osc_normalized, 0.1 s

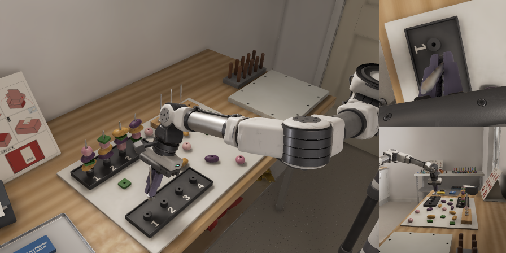R 702 342 918, 9 41 -91, 98 -21 0, 5. Base. Camera 304 924 1643, 36 -73 -58, -88 -47 5

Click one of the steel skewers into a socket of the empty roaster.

[-0.003, 0.002, 0.000, 0.000, 0.000, 0.000, 1.00, 0.000, 0.000, 0.000]
